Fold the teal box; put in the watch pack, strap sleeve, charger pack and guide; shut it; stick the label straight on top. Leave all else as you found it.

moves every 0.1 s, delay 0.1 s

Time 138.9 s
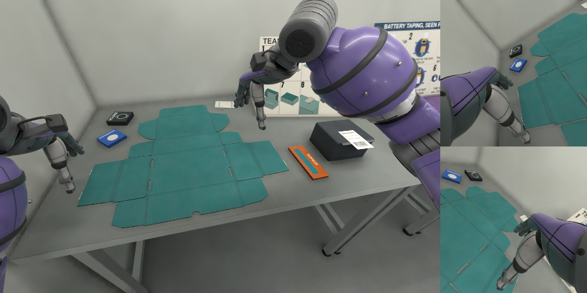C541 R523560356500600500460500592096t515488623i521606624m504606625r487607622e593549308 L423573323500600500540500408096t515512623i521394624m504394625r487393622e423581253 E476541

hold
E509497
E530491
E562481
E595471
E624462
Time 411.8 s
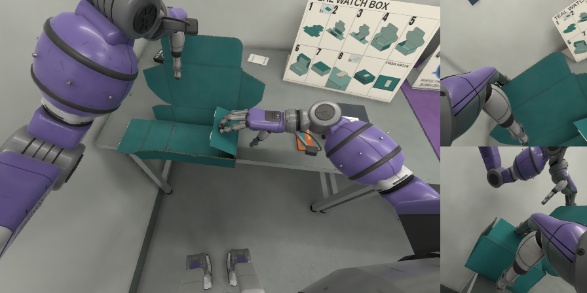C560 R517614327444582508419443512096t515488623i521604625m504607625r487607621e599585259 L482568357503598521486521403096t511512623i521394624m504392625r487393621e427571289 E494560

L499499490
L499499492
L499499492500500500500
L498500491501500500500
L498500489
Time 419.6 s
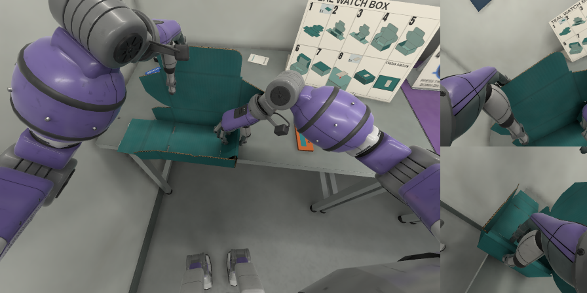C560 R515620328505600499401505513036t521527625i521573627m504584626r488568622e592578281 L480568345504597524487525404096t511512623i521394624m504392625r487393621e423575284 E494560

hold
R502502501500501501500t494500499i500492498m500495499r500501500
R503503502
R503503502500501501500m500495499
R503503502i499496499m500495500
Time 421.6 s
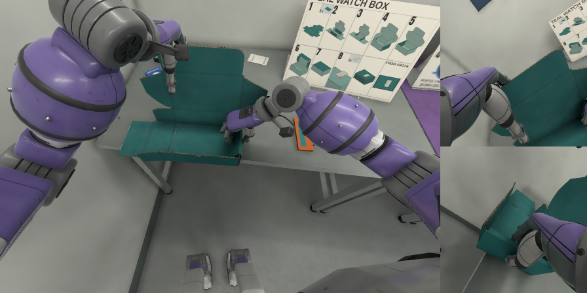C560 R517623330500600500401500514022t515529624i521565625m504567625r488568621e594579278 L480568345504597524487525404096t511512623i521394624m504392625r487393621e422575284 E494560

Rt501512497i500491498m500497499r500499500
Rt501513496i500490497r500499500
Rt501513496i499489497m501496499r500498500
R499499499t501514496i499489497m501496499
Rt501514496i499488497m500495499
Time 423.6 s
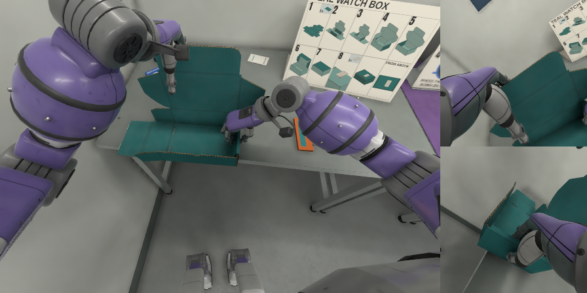C560 R517623329500600500401500514012t515535623i522562625m504563625r488563621e594579278 L480568345504597524487525404096t511512623i521394624m504392625r487393621e422575284 E494560

hold
hold
R500500500500500497500
R499501500499500493500
R498501499499500491500
R498502500499500490500
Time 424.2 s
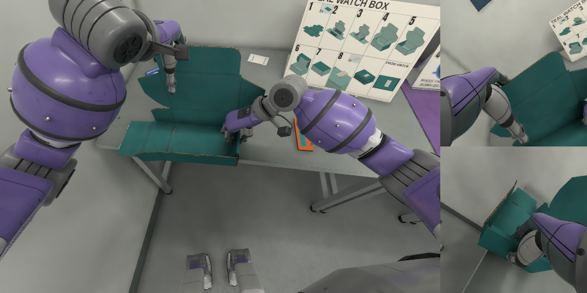C560 R517623329505600499401505514012t515535623i522561625m504563624r487563621e593579280 L480568345504597524487525404096t511512623i521394624m504392625r487393621e422575284 E494560

R499502500499500490500
R499501500499500491500
R499501500499500490500m501494498r501497499
R499501500499500490500
R499501500499500490500
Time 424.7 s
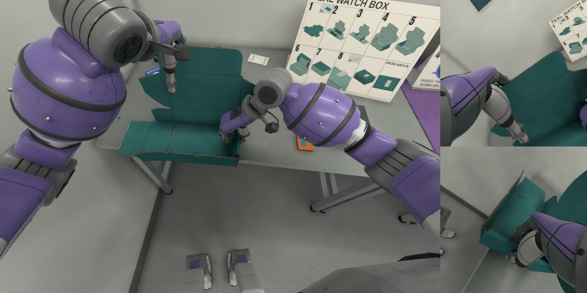C560 R517623329524597497404524514012t516534624i522560625m504562623r488561620e587578286 L480568345504597524487525404096t511512623i521394624m504392625r487393621e422575284 E494560

R499502500499500491500
R499502500499500491500
R499502500499500491500
R499502500499500493500
Rt503531486i498482493m500495500r500499500
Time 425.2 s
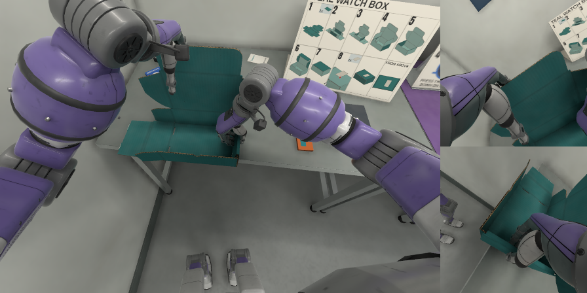C560 R517624329536593497408536513012t516533624i522559624m505562623r488560620e582577290 L480568345504597524487525404096t511512623i521394624m504392625r487393621e422575284 E494560

hold
hold
hold
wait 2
L500489503499498500500
L501477505498496501500
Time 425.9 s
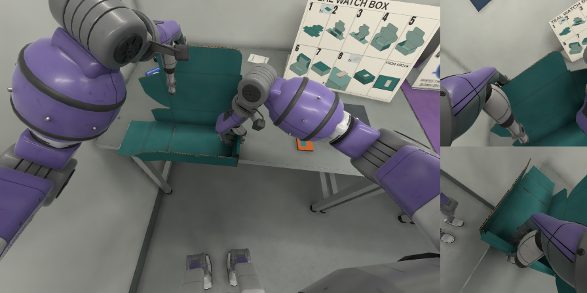C560 R517623329536593497408536513012t516533624i522559624m505562624r488560620e583577290 L480567345503597524487524404096t511512623i521394624m504392625r487393621e423574285 E494560

L500471502498497501500e508479521
L499472495498499500500
L498481484497500500500e498483511
L499493476496500501500e492487505
L498499473495500501500e489489501
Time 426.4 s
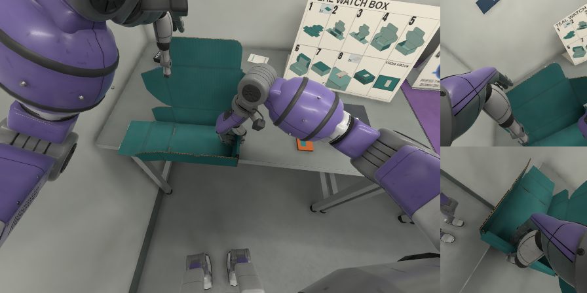C560 R517623329536593497408536513012t516533624i522559624m505562624r488560620e582577290 L480555342502598520490520403096t511512623i521394624m504392625r487393621e424565293 E494560

L499503474495500500500e483485499
L499517483495500499500e475489492
L499530493495500497500e473496486
L500536498495500496500e478504483
L502537498495501496500
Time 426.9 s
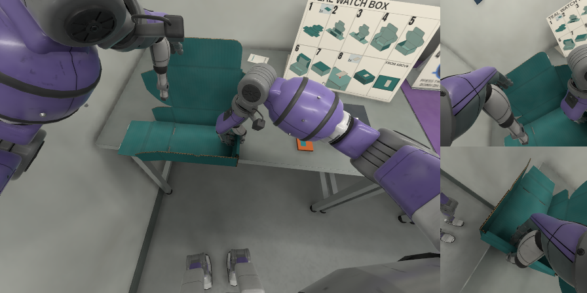C560 R517623329536593497408536513012t516533624i522559624m505562624r488560620e582577290 L479564332503599512491512401096t511512623i521394624m504392625r487393621e413561288 E494560

L502537499496501496500
L502536499496500496500
L503536497496500495500
L505536494497500494500
L506535492497500494500
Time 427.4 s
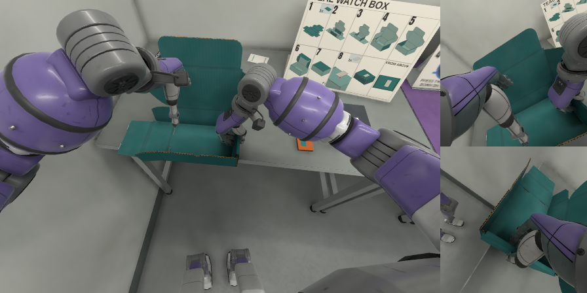C560 R517623329536593497408536513012t516533624i522559624m505562624r488560620e582577290 L481582331510599504490505401096t511512623i521394624m504392625r487393621e410570280 E494560

L506536491497500494500
Rt502532485m500495499 L507537492498501494500
L508537492498501494500
L505532495497500496500
L503524498497500497500
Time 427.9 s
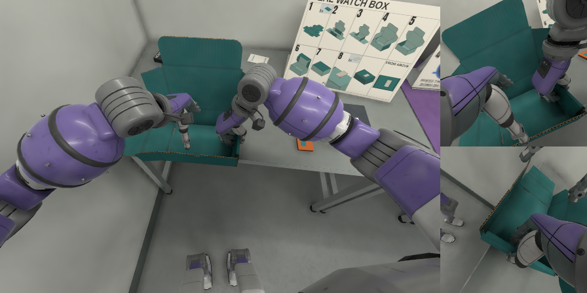C560 R517623329536593497408536513012t516534624i522559624m504562624r488560620e582577290 L486603326522598498490500401096t511512623i521394624m504392625r487393621e409580266 E494560

L502522499496501498500
L501522499497501498500
L502525501
L502526502499500499500
L501517502
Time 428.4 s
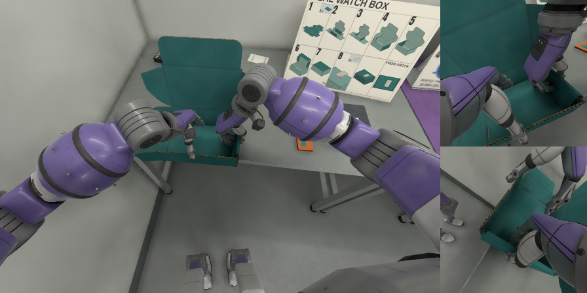C560 R517623329536593497408536513012t516534624i522559624m504562624r488560620e582577290 L487614325525597493489496401096t511512623i521394624m504392625r487393621e410582263 E494560

L500506501t500499500
Lt501497501
Lt502495502
Lt504493502
Lt505491502
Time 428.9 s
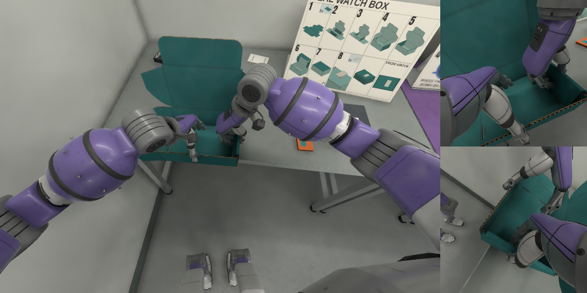C560 R517623329536593497408536513012t516534624i522559624m504562624r488560620e582577290 L487618325525596492489495401096t514513623i521394624m504392625r487393621e410584262 E494560

Lt504491502
L500500502t502496501
L500500503t500496501
L500500505t498495501
L500499505t497495501
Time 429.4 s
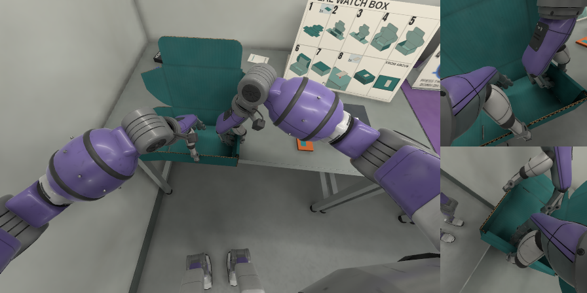C560 R517623329536593497408536513012t516534624i522559624m504562624r488560620e582577290 L487619326525596492489495401096t518510623i521394624m504392625r487393621e410584262 E494560

L500499506t496495501
L500499506t495495501
Lt495495501
Lt496495501
Lt497495501
Lt499495501
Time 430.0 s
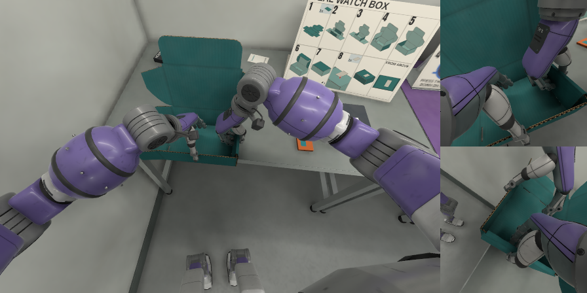C560 R517623330536593497408536514012t516534623i522560624m504562624r488560620e582577290 L488618327525596492489495401096t514514622i521394624m504392625r487393621e411584263 E494560

Lt500496501
Lt501496501
Lt502496501
Rm500496499r500498499 Lt503496501
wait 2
Lt500496502 B500498500
Lt499495502 B498493500
Lt497495501 B497485500
Lt497495501 B495478500
